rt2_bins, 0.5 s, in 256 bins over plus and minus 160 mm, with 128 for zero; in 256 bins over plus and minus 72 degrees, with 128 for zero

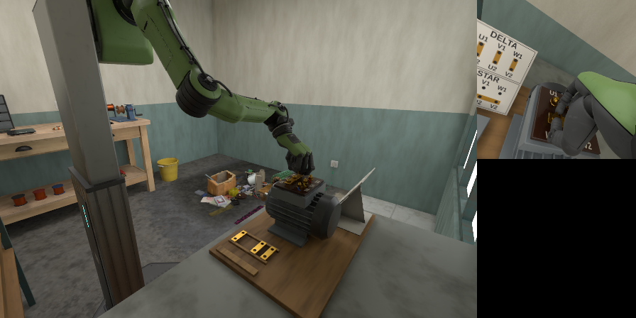R 334 -543 189, 0 -8 -100, -21 -97 8, 1, tips 17 35 106, 19 58 108, 7 45 63, -10 43 56. Base. Camera -271 -862 469, 68 66 -32, 70 -72 -1

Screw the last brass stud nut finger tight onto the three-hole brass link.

0 129 128 128 125 119 59 255 128 128 128 128 128 128 128 128 128 128 128 128 128 128 128
